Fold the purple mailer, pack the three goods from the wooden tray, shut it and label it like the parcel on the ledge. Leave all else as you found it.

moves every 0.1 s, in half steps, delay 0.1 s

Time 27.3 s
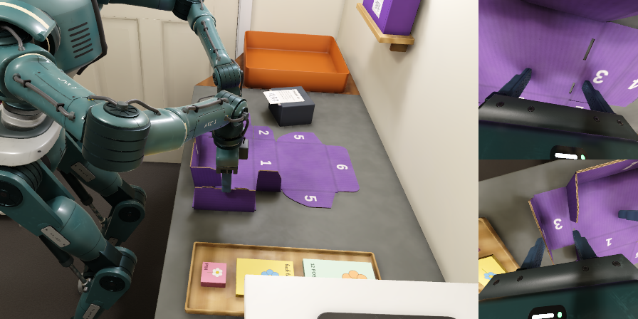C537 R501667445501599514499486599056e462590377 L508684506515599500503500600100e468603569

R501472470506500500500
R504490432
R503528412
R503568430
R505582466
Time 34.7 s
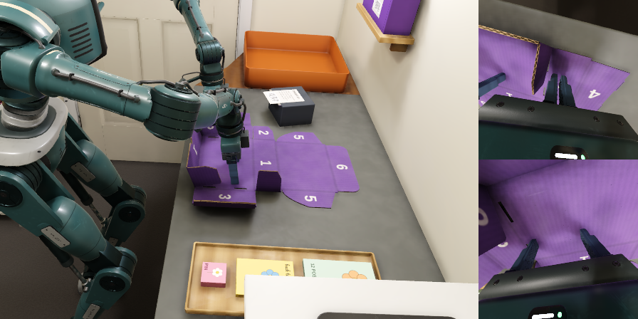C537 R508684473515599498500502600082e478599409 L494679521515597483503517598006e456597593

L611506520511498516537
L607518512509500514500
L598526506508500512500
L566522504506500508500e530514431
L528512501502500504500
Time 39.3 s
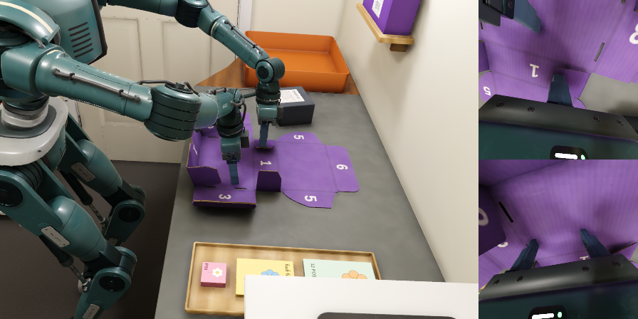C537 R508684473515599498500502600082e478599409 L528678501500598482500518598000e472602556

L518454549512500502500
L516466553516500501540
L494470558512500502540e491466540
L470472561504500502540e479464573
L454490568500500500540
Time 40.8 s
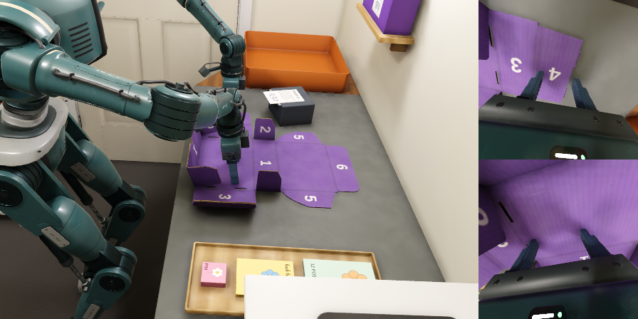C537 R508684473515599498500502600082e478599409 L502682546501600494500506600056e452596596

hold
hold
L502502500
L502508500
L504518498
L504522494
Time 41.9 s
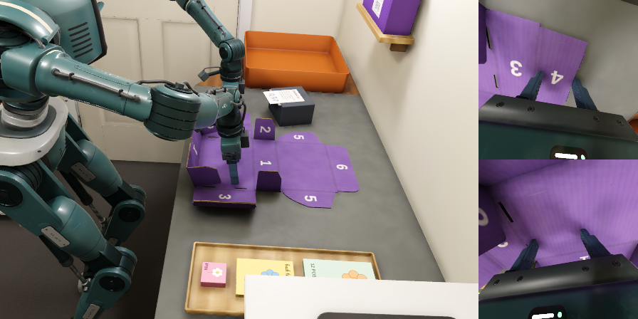C537 R508684473515599498500502600082e478599409 L502685544500600495500505600058e454598594

L501490486
L501482486
L501476482
L503470476494500500500
L503466470
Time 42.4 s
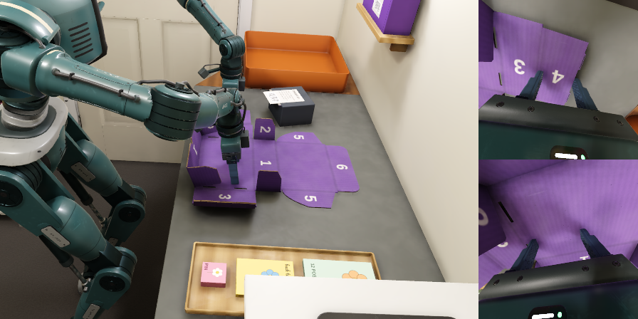C537 R508684473515599498500502600082e478599409 L502681544501600496499504600058e454596595

L501462464e506482496
L500466456492502502500e510482492
L500472450
L502482446488500500500
L502490444484500501500
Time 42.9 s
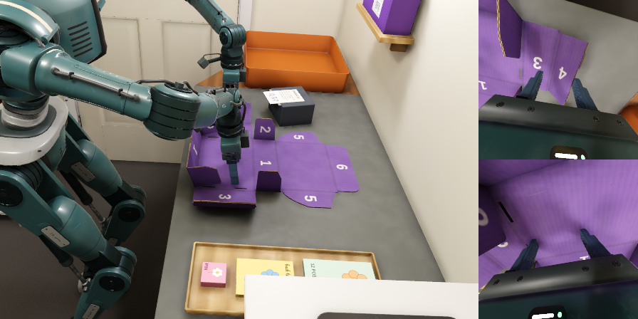C537 R508684473515599498500502600082e478599409 L502671537501600494500506600058e456591593

L502498444482502501500
L502508448484502503500
L501502472488500502500
L500480510
L502480550
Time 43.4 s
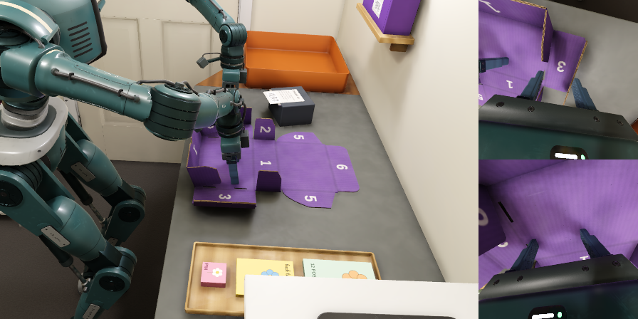C537 R508684473515599498500502600082e478599409 L502667525500599484500516599056e458592591

L505506582e458494546
L505548580498500500500e461510537
L506582552e481532515
L504570510e500528496
L503524470498500500500e513512485
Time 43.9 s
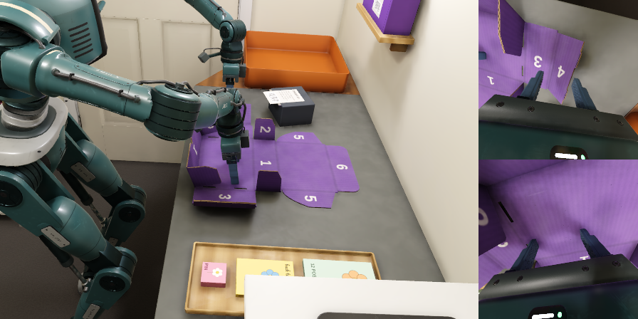C537 R508684473515599498500502600082e478599409 L502673542501598482500518598056e450594599

L504490446e521498479
L502484438e527496473
L504480440e529492471
L504468448502500502500
L502458448
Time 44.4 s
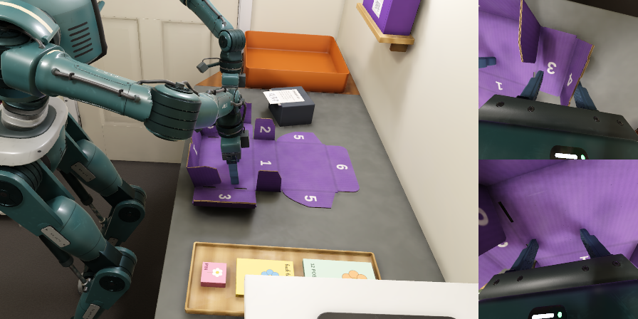C537 R508684473515599498500502600082e478599409 L502673529501598481500519598056e455595593

L502454438
L503462428
L503476424
L503490428e534492447
L504502434500500500500
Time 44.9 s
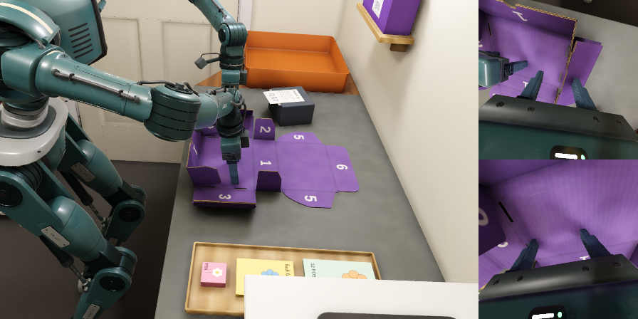C537 R508684473515599498500502600082e478599409 L502662512500598482500518598056e463591584

L505504474502500500500
L503498536
L505498578502500500500
L503508586504500502500
L503512580504500502500
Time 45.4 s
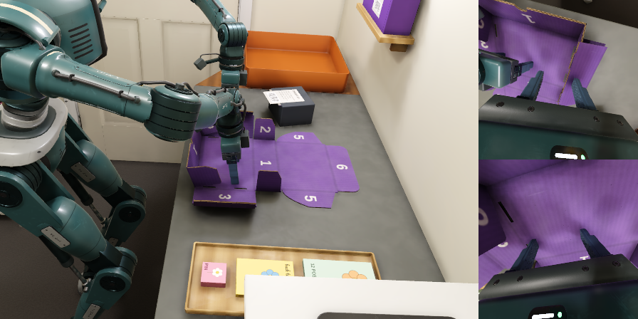C537 R508684473515599498500502600082e478599409 L502661512501599484500516599056e463590583

L503508576504500500500e469490541
L504484562504500500500e473478535
L504448544506500502500
L523444515506500500460
L557468484506500496460
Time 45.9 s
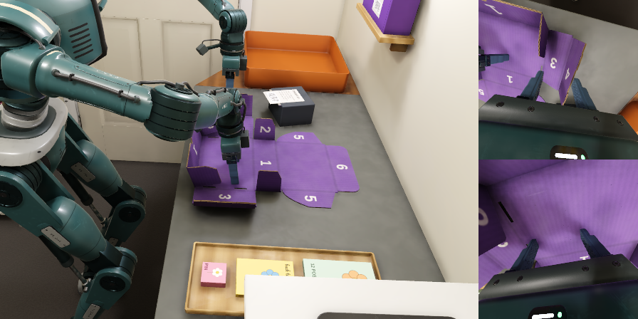C537 R508684473515599498500502600082e478599409 L502656530501599488500512599056e456586593

L583498467504500494460
L591512463504500492460
L593520465506500492461
L591526467506498492500e541510424
L589532469504498490500
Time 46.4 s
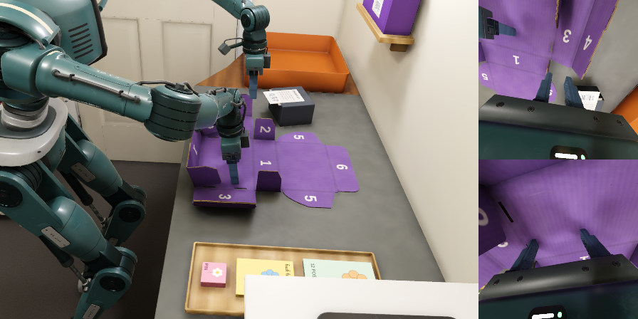C537 R508684473515599498500502600082e478599409 L522654523506600493500507600020e466586579

L589536469504500490500
L575552473504500492500
L553574482506500490500
L534590491506498490500
L520598495504498490500
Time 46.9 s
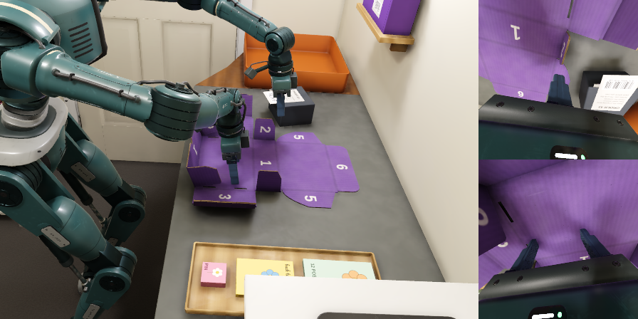C537 R508684473515599498500502600082e478599409 L541665516515599497500503600000e473594559

L510580498504500492500e499536478
L506540500
L504510500
hold
hold
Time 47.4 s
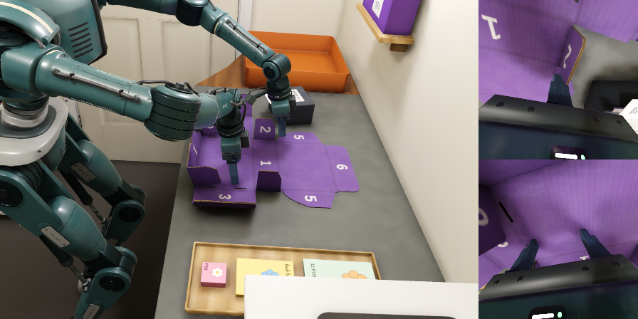C537 R508684473515599498500502600082e478599409 L543680515520598500500500600000e473601554

L494488500500500500500
L484470501500500498500
L478462503500500496500
L474466503500500496500
L470470501500500496500
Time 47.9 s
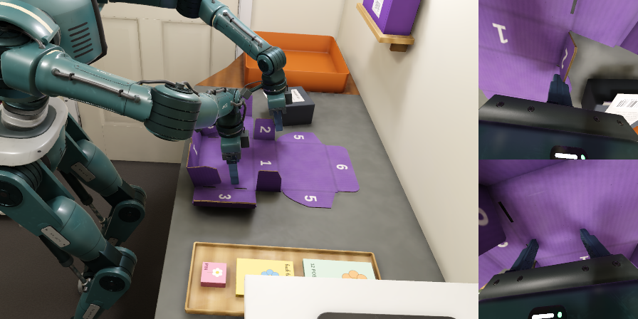C537 R508684473515599498500502600082e478599409 L540674515522597500500500600000e472597560

L466472499500500498500
L458480500500500500500e491470532
L452488500500500500500
L450498500502500500500
L448504500
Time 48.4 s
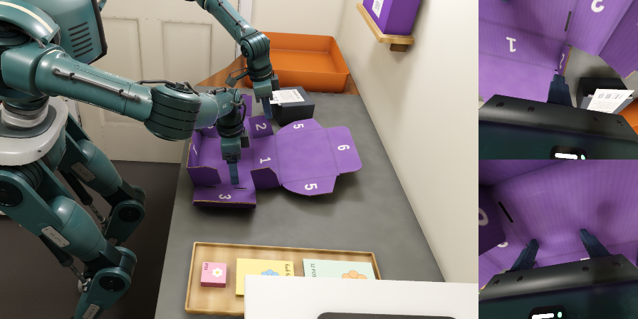C537 R508684473515599498499502600082e478599409 L531665515528596499500501600000e470589571

L450512500
L450518502500500508500
L450526502501500516500
L454534502501500524500
L458540500499500530500
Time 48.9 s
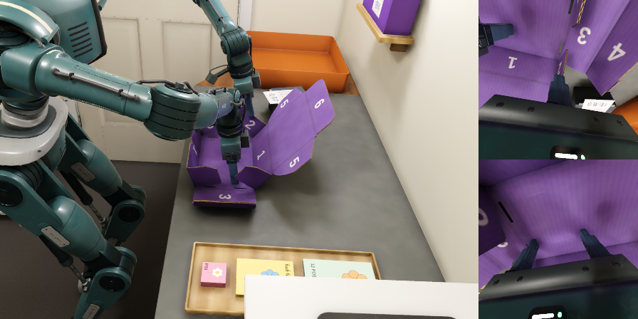C537 R508684473515599498499502600082e478599409 L517664515525597500500500600000e467587577

L466540499499500528500
L480534501501500520500
hold
hold
L506522502
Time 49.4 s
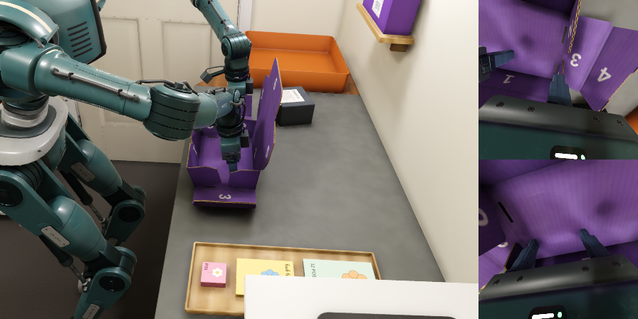C537 R508684473515599498499502600082e478599409 L509668515508600500500500600000e467590576

L504524502
L496528502e500502500
L490534502
L494530502
hold
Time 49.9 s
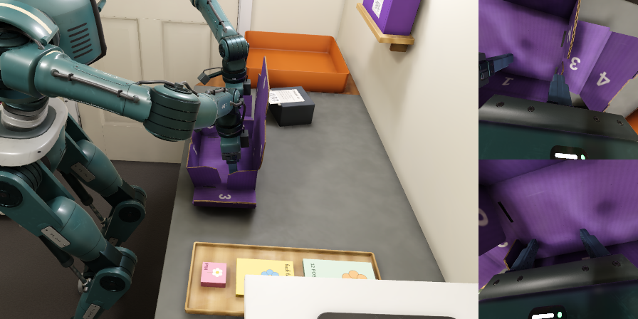C537 R508684473515599498499502600082e478599409 L507669515508600500500500600000e467589576

hold
hold
R496506500504500504460
R494474500504500506460e500480488
R494444500504500504460e499464482
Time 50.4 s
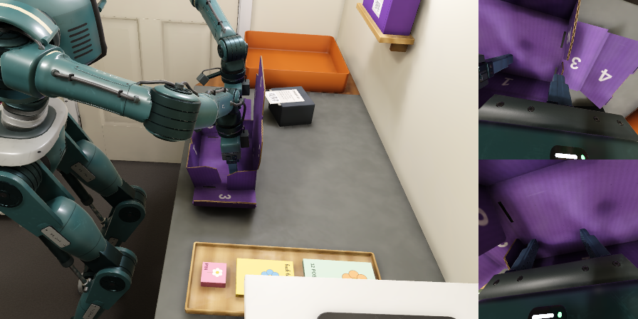C537 R507684473514599498499502600079e478599409 L507669515509600500500500600000e467589577

R496426500504500502460e499458482
R494428498502500504460
R492432494500500506460
R481450477500500506460
R468468457500500504465
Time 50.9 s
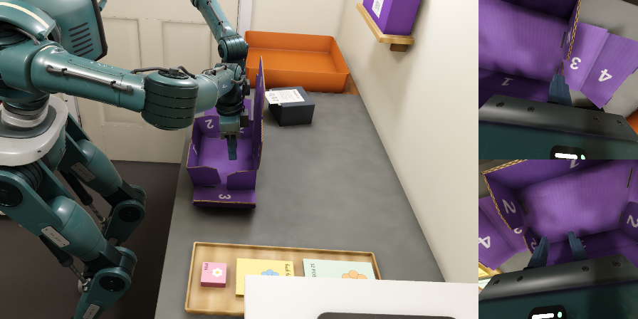C537 R505666472511599500500500600034e477589404 L507669515508600500500500600000e467589577

R462482445500500504500
R464492445
R476510453498500504500e478498459
R491528462498500506500e487506474
R503534478e496508490
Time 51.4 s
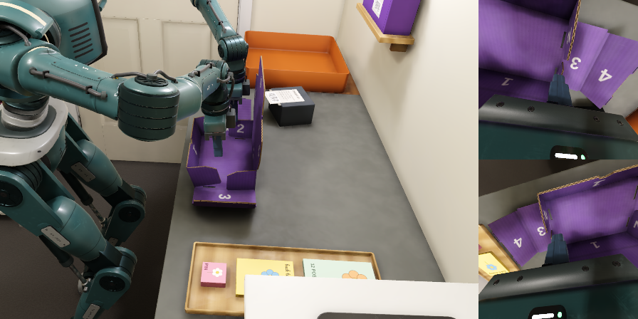C537 R495661459508600500500500600000e471586390 L507669515508600500500500600000e467589577

R512530492e500508500
R518526499e504514508
R524524503
R526526501 L502524496
R522528501 L504524492
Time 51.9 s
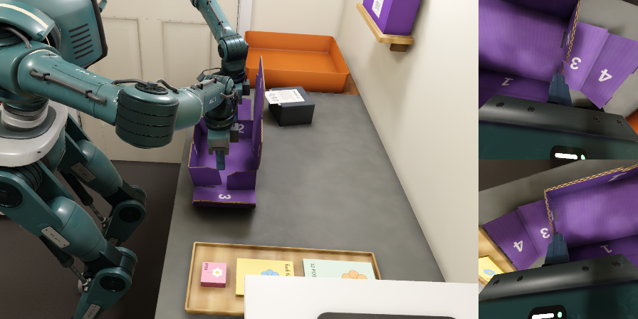C537 R498668456506600500500500600000e471589389 L507669515508600500500500600000e467589577

R514528501 L504524490
R506526500
hold
R504520498
hold
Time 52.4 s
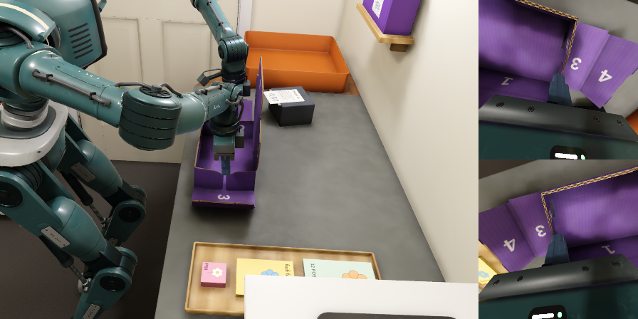C537 R501672456506600500500500600000e472591391 L507669514509600500500500600000e468589575

hold
L498482498492502504524
L492442502488502506500
L485426527486502505500
L474442553486502505500e453472574
L473470577486500505500e441484580
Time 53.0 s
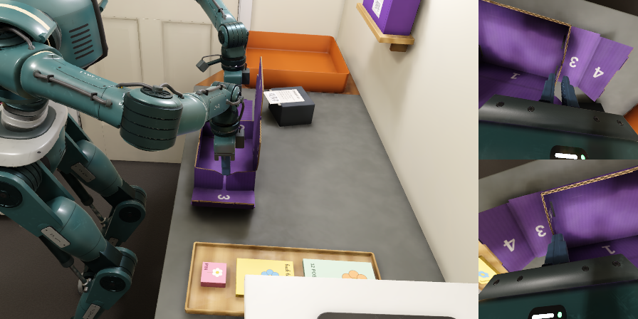C537 R501672456506600500500500600000e472591391 L505659516506600493500507600018e464586582

L477490589486500505500
L486498597486502503500
L494500598486502503500
L495510594488502504500
L497522584488502504500e445510538
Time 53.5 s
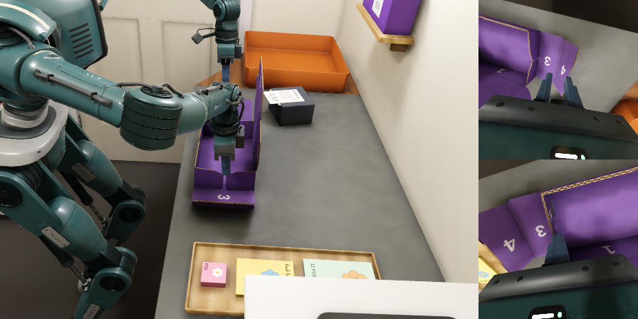C537 R501672456506600500500500600000e472591391 L499655541504598480501520598024e445586603

L500556550488500504500e471516519
L502586512486500503500
L504600488488500502500
L505592480488500502500
L503552464
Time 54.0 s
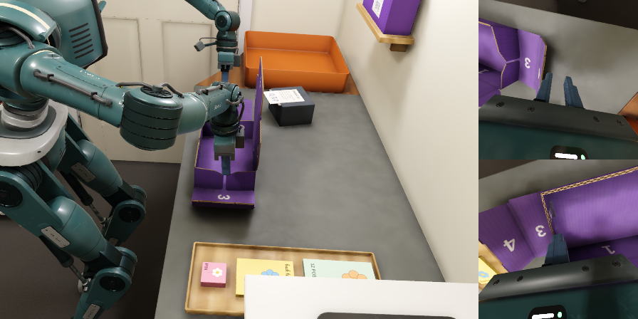C537 R501672456506600500500500600000e472591391 L498671551501595468501532595024e439593607

L502506448498500500506
L500470444498500500500
L500456452496500500512
L502460454496500500500e514484491
L502470448e521484485
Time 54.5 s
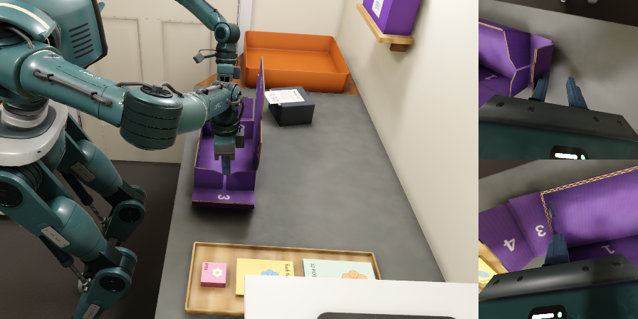C537 R501671456506600500500500600000e472591391 L498672539500593464501536593038e444595604

L500476446498500502500
L500480444498500502510
L501494424496500500500
L503508404
L501514418e544508452
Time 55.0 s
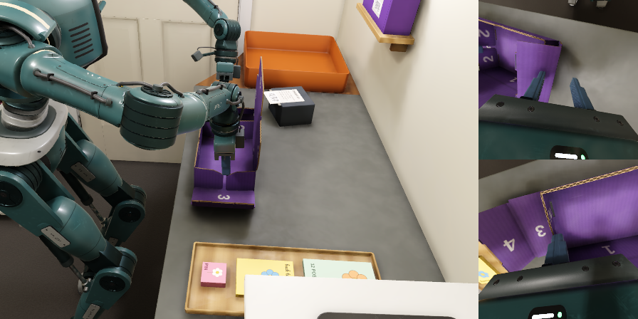C537 R501672456506600500500500600000e472591391 L498666523500592461501539592050e451593598

L502514444e531502465
L501522474506500500500
L502532494516500501492
L502534504524500501500
L502528508530500501482
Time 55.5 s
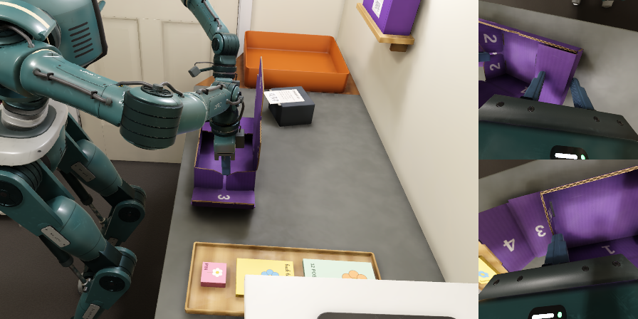C537 R501672456506600500500500600000e472590391 L497670510500594466501534594049e459594588

L502522510532500501500
L502518508532500501490
L502512512530500499490
L502508510522500499490
L502506510514500501490
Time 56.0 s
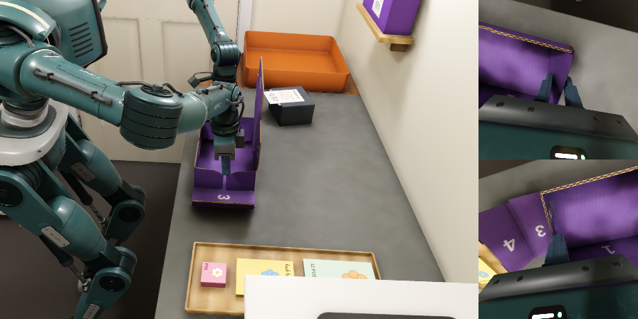C537 R501672456506600500500500600000e472590391 L498674513501600494501506600022e466591578

L502506510506500502490
L502504510502500502490
L502504508500500502491
L502504508500500500491
hold
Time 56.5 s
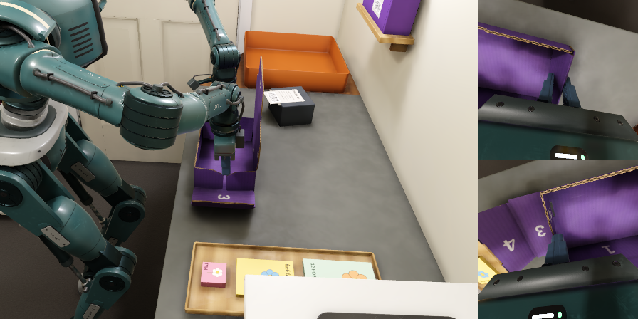C537 R501672456506600500499500600000e472590391 L498674513500600499502501600018e467591576

hold
L502504508502498502500
hold
hold
hold
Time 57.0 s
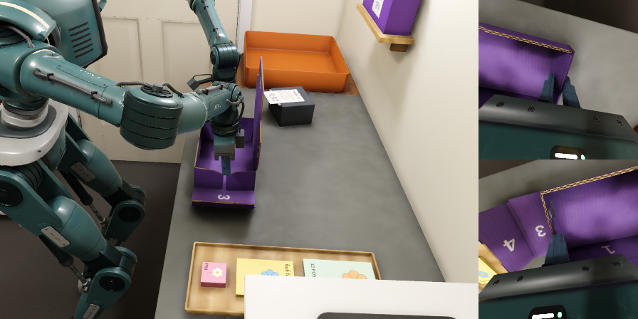C537 R501672456506600500499500600000e472590391 L498674513501600499501501600017e467591576

hold
hold
hold
hold
hold
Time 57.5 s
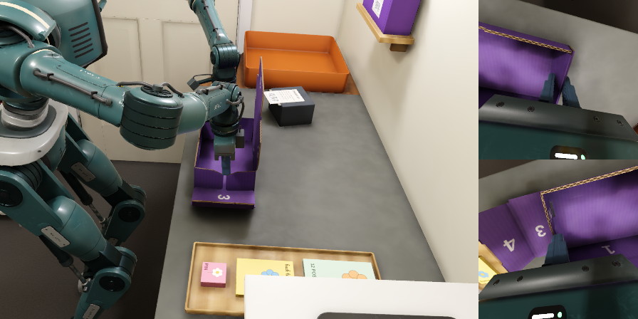C537 R501672456506600500500500600000e472590391 L498674513501600499501501600016e467591576

hold
hold
hold
hold
hold
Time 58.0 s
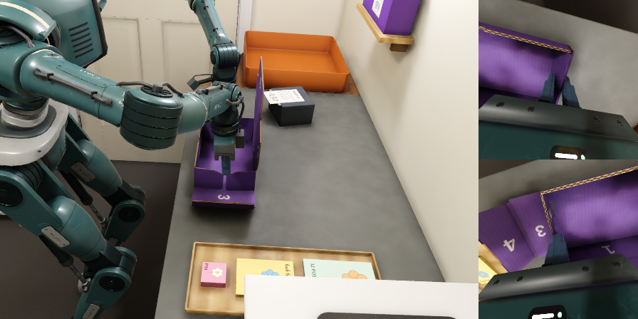C537 R501672456506600500500500600000e472590391 L498674513501600499501501600015e467590576

hold
hold
hold
hold
hold
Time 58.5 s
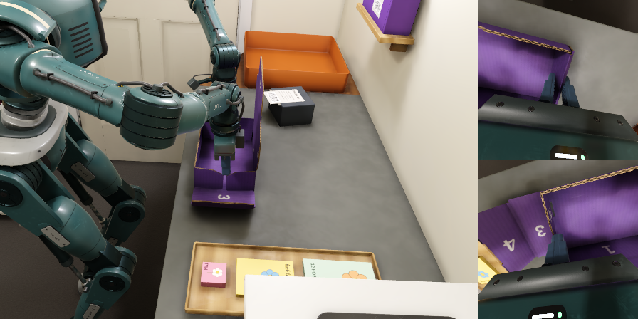C537 R501672456506600500500500600000e472590391 L498674513501600499501501600015e467590576

hold
hold
hold
L502504504500500500490
hold
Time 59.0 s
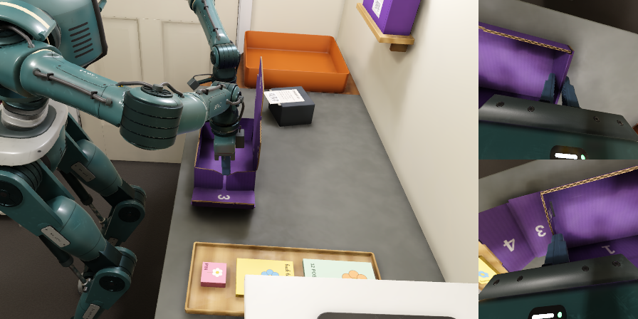C537 R501672456506600500500500600000e472590391 L498674513501600499501501600014e467590576

hold
L502504504
hold
hold
hold
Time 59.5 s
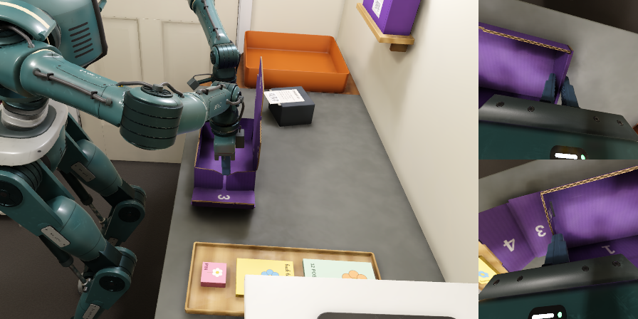C537 R501672456506600500500500600000e472590391 L498674514501600499501501600013e467590576

hold
hold
hold
hold
hold
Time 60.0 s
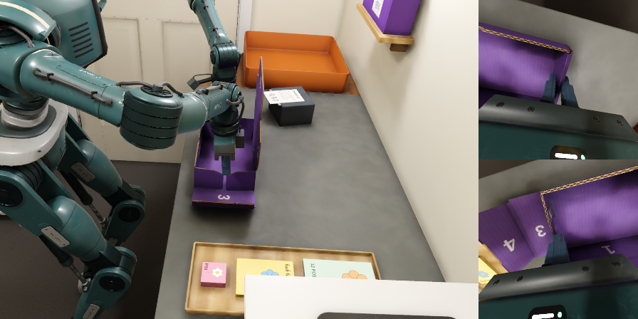C537 R501672456506600500500500600000e472590391 L498674514501600499501501600012e467590576

hold
hold
hold
hold
hold
